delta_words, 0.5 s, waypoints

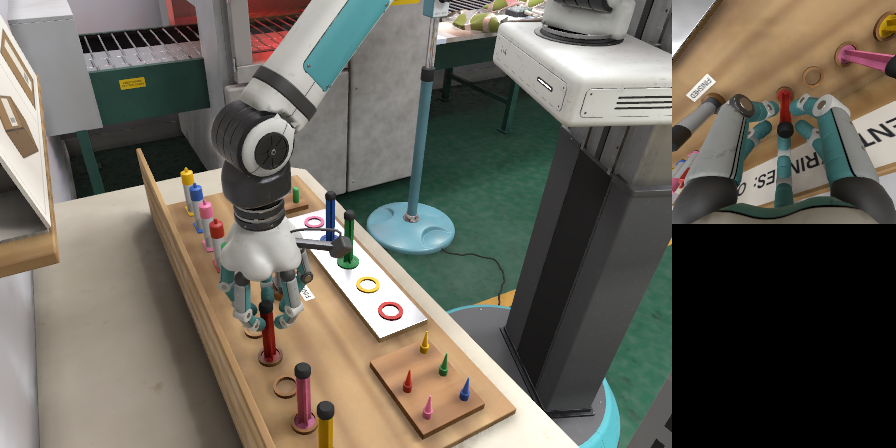R -87 481 498, 0 100 0, -89 0 -46, 31, tips 0 -23 147, 23 -8 146, 14 19 147, -14 19 147, -23 -8 146. Base. Camera 588, 1 56 83, 100 -1 0

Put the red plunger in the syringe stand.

R down 2 close 31t500513499i486505499m492489498r508488499l513505499 B500499500
